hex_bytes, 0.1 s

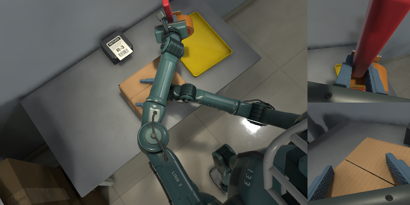R -62 1038 390, -92 37 14, 16 0 99, 96. L 58 833 611, 2 47 88, 97 -21 9, 22. Base. Camera 1906, -1 95 32, 100 1 0

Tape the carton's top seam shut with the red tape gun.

8008008008008008001FE7C9876841836838713FEE800800800
